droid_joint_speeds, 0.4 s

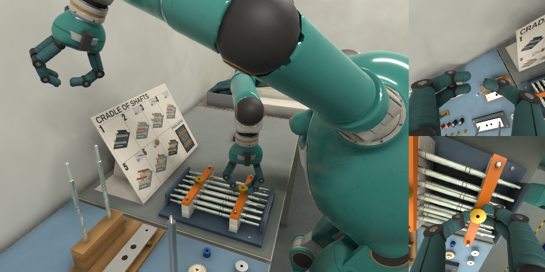R joints 107 6 -78 94 84 -87 -90, 288 170 86, 1 0 -100, -93 -36 -1, 19, tips 0 -18 144, 12 17 145, -12 18 145. L joints 138 84 -101 79 -82 78 -99, 615 410 411, 51 10 -86, -43 -83 -35, 19, tips 0 18 129, 12 -17 131, -12 -17 130. Torso joints 439. Base. Camera 153 796 554, 34 -83 -43, -93 -38 1

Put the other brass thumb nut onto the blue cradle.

[-0.05, 0.01, 0.05, 0.04, -0.06, -0.06, 2.16, 0.97, 0.000, 0.000, 0.000, 0.000, 0.001, 0.002, 0.000, 0.000, 0.000, 0.01, 0.00, 0.00, 0.00, 0.00, 0.01, 0.00, 0.85, 0.000, 0.000, 0.000, 0.000, 0.000, 0.000, 0.000, 0.000, 0.000, -0.001, 0.000, 0.000, 0.000]
